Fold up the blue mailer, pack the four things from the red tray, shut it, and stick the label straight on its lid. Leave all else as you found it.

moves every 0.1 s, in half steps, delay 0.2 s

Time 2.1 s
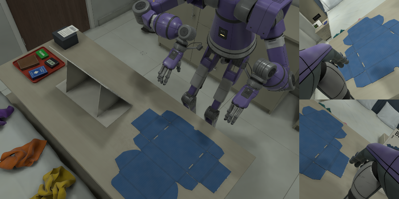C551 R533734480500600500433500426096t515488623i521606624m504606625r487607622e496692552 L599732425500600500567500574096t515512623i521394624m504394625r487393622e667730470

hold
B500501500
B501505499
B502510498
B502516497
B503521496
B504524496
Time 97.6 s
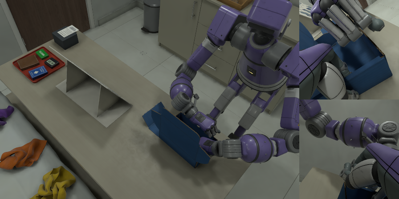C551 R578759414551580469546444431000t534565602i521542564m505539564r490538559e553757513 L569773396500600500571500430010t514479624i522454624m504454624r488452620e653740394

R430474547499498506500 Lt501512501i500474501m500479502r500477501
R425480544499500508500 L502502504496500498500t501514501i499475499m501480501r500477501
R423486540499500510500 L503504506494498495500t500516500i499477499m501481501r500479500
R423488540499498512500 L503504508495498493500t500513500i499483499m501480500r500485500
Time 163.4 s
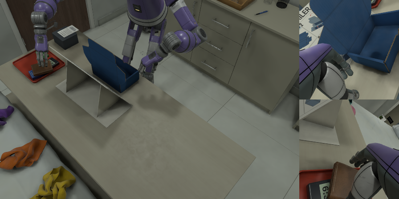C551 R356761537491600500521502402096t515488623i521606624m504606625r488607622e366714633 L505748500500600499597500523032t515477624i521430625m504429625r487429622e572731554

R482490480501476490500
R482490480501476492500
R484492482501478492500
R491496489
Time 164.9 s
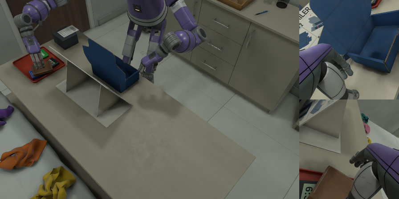C551 R352758531500600500543500410096t515488623i521606624m504606625r488607622e368714618 L505748500500600499597500523032t515477624i521430625m504429625r487429622e572731554

hold
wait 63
R500530500
R500558500
R500562498
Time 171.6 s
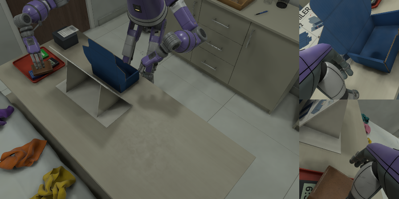C551 R352760531500600500544500410096t515488623i521606624m504606625r488607622e369715618 L505748500500600499597500523032t515477624i521430625m504429625r487429622e572731554

R498544498
R500530500
R500522500
hold
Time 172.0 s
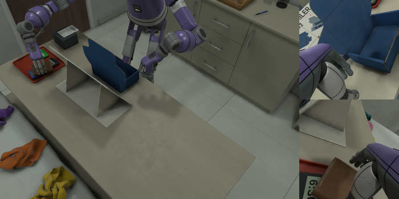C551 R352771531500600500544500410096t515488623i521606624m504606625r488607622e371719617 L505748500500600499597500523032t515477624i521430625m504429625r487429622e572731554

hold
R500500502
hold
R500500500
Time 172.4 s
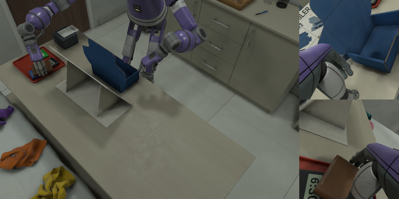C551 R351772531500600500544500410096t515488623i521606624m504606625r488607622e371719616 L505748500500600499597500523032t515477624i521430625m504429625r487429622e572731554

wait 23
Rt500510502i500492501m500496500r500495500
Rt500511502i500491501m500495500
Ri500493501m500495500r500496500
Rt500501500i500501500m500495500r500496500
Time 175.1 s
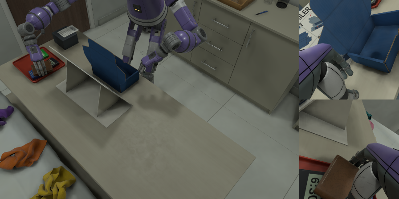C551 R352772531500600500544500410092t515494624i521600625m504603625r488603622e371719616 L505748500500600499597500523032t515477624i521430625m504429625r487429622e572731554

Rm500495500r500496500
Rm500499500r500496500
Rt500509501i500494501r500494500
Rt500518502i500489502m500498500r500495500
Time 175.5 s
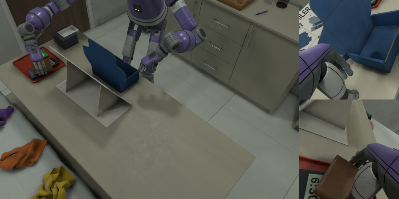C551 R351772531500600500544500410091t516494624i521600625m504599625r488598622e371719616 L505748500500600499597500523032t515477624i521430625m504429625r487429622e572731554

Rt500525502i500486502m500494500r500498500
Rr500497500
Rt499523501m500494500r500496501
Rt499521501i500487502
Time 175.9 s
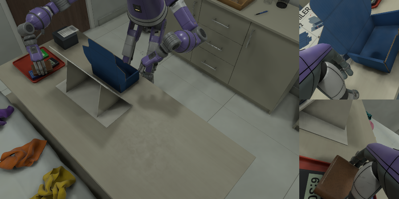C551 R352772531500600500544500410085t516498625i521598625m504598625r487598622e371719616 L505748500500600499597500523032t515477624i521430625m504429625r487429622e572731554

R500496500
R500482500
R500462500
R500444500
R500442500
R500466500
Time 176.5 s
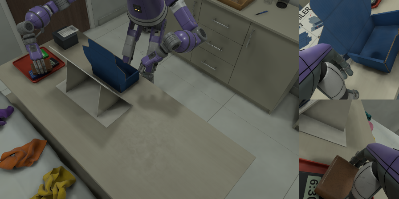C551 R352765531500600500544500410085t515498625i521598626m504598625r487598622e370717617 L505748500500600499597500523032t515477624i521430625m504429625r487429622e572731554

hold
hold
R519468510500498500500e488484521
R542442523500494500500
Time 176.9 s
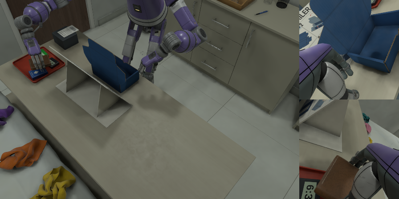C551 R352761531500600500544500410085t515498625i521598626m504598625r487598622e369716618 L505748500500600499597500523032t515477624i521430625m504429625r487429622e572731554

R568452540500490500500
R587484552500486498500
R596498557500486498500
R600502558500484498500
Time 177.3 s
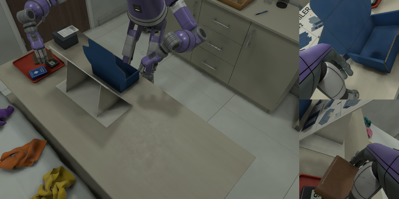C551 R364753538499600499549500413085t515498625i521598626m504598625r487598622e366713629 L505748500500600500597500523032t515477624i521430625m504429625r487429622e572731554

R599500551500484498500
R599500547502484498500
R602502542502484498500
R605502536500484498500e498494514
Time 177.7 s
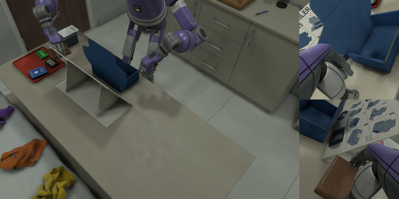C551 R383753548499600499558500418085t515498625i521598626m504598625r487598622e364711641 L505748500500600500597500523032t515477624i521430625m504429625r487429622e572731554

R610502528500484498500
R607500518500486498500
R609500500500486498500
R609502482500488500500
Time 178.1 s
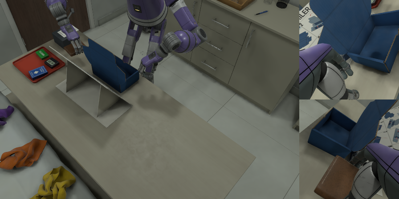C551 R405753556500600500566500425085t515498625i521598626m504598625r487598622e365712641 L505748500500600499597500523032t515477624i521430625m504429625r487429622e572731554

R601500461500490500500
R597500446500492498500
R590500434
R584502429500498500500
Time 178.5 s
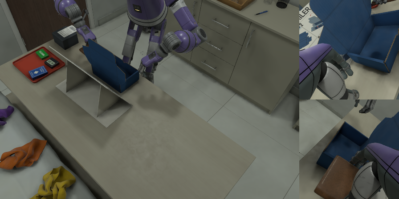C551 R428753551500600500572500431085t515498625i521598626m504598625r487598622e371722623 L505748500500600499597500523032t515477624i521430625m504429625r487429622e572731554

R581502427500496500500
R581500427498496500500
R581502427
R581508427498498500500
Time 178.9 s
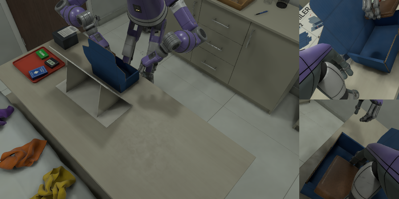C551 R446754536500600501574501433085t515498625i521598626m504598625r487598622e383728602 L505748500500600499597500523032t515477624i521430625m504429625r487429622e572731554

R565532437e559506444
R546562449498498500500
R521588472
R507600491
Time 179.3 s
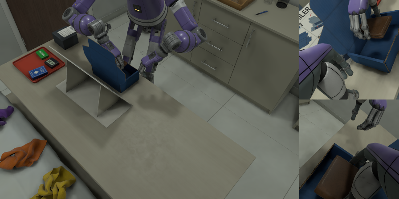C551 R462761520500600501575501434085t515498625i521598626m504598625r487598622e396730589 L505748500500600499597500523032t515477624i521430625m504429625r487429622e572731554

R498576500
R496544502
R498520500
R500512500
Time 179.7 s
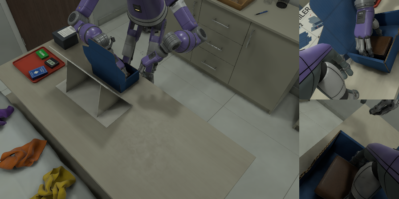C551 R463776519500600500576500434085t515498625i521598626m504598625r487598622e399736592 L505748500500600499597500523032t515477624i521430625m504429625r487429622e572731554

R500506500
hold
hold
Rt500510501i499494501m500497501r501498500
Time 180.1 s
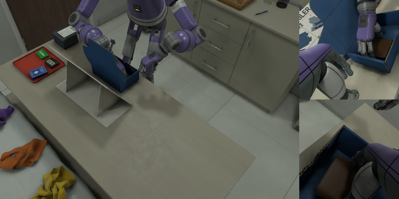C551 R463777519500600500575500434086t515497625i521598626m504598625r488598622e400736592 L505748500500600499597500523032t515477624i521430625m504429625r487429622e572731554

Rt500501500i500500501m500500501r500500501
Rt500499500i500501500m500501500r500501500
Rt500499500i500501500m500502499r500502500
Rt500499501i500501500m500502500r500502500
Rt500499501i500502500m500503500r500503500
Rt500494499i500504499m500506500r500506500
Rt500494498i500504499r500506500
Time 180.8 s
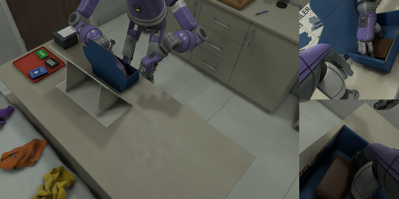C551 R463778519500600500575500434094t515493625i521603625m504601625r488601622e400736592 L505748500500600499597500523032t515477624i521430625m504429625r487429622e572731554

Ri500504499
Ri500501499
Rt500501500
hold
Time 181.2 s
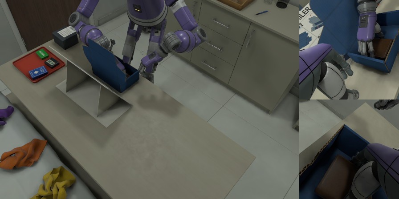C551 R463778519500600500575500434096t515487623i521606624m504606625r487607622e400737592 L505748500500600499597500523032t515477624i521430625m504429625r487429622e572731554

hold
hold
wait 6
R500494500
R500484500
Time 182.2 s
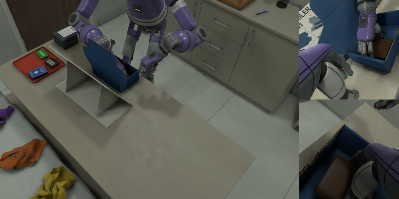C551 R463778519500600500575500434096t515488623i521606624m504606625r487607622e400736592 L505748500500600499597500523032t515477624i521430625m504429625r487429622e572731554

R500462500
R500436500
R500420500
R500414500
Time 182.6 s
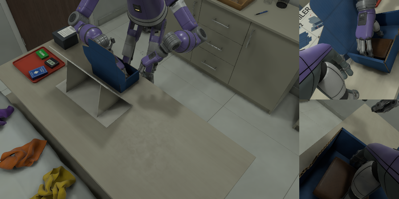C551 R463772519500600500575500434096t515488623i521606624m504606625r488607622e398734591 L505748500500600499597500523032t515477624i521430625m504429625r487429622e572731554

R500434500
R500468500
hold
hold
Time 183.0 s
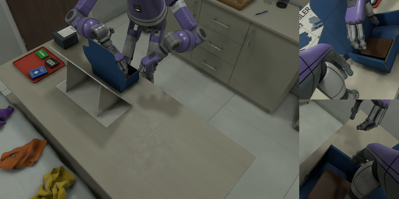C551 R463757519500600500575500434096t515488623i521606624m504606625r488607622e397729587 L505748500500600499597500523032t515477624i521430625m504429625r487429622e572731554

hold
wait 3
R469486529t500506502i500491502m500496500r500496500e465492524
R435474557t500508502i500489502m500491500r500491500
R417476573i500491501m500488500r500489500
